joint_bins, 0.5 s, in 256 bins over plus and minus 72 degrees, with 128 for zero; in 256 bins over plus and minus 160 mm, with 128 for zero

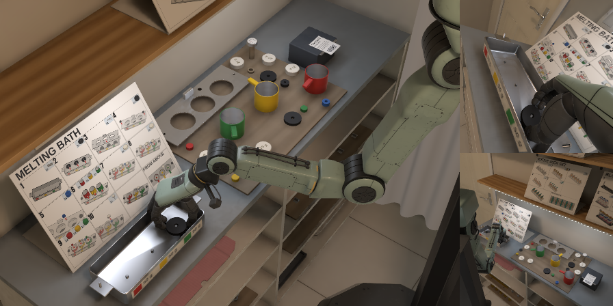R joints 1 13 93 1 -69 -2, 667 8 30, 0 0 -100, 100 0 0, 50, tips 19 19 149, 31 88 150, 8 88 150, -14 51 68. Torso joints 749. Base. Camera 479 1080 1422, 3 -69 -72, -100 -4 0

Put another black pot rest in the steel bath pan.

128 130 138 128 116 128 125 128 127 128 128 132 128 128 131 128 128 126 136 128 128 128 128
